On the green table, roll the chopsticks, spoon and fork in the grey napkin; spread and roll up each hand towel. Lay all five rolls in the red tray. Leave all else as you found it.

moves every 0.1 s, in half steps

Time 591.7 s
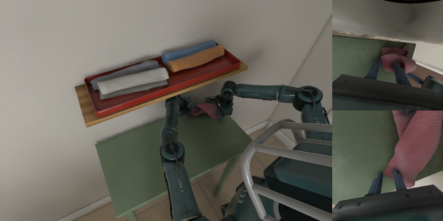C548 R568710421498600503478496597030e635639386 L536705429552578534575439527038e504657336

hold
hold
hold
R502504501500500500494
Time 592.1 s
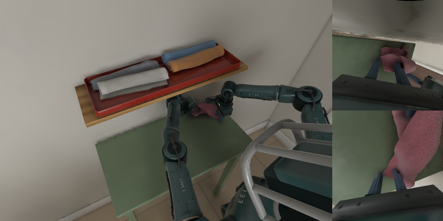C548 R568710421498600504477496597030e635639386 L537705429552578534575439527038e505657336

R501504503500500500490
R499504504
R499502504498500499493
R499502504
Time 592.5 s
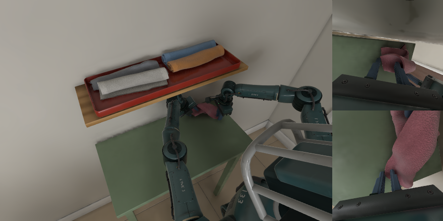C548 R568710422498600503478496597013e635639386 L537705429552578534575439527038e505657336

R501504503
hold
hold
R499502504498500499496
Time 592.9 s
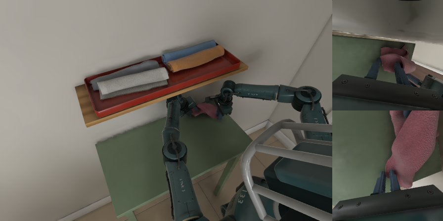C548 R568710423499600503477497597009e634639386 L537705429552578534575439527038e505657336

R498502506496500499500
R499502504497500501497
hold
R502504501500500500497
